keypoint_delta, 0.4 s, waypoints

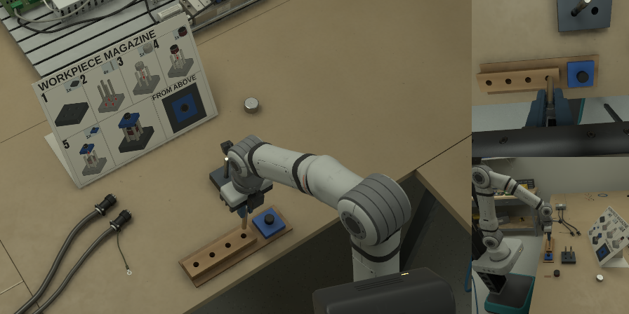R 55 1564 885, 0 100 0, 82 0 57, 11. Camera 1702, 2 84 55, 100 -2 0

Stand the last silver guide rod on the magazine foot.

R510496643509500505491500493
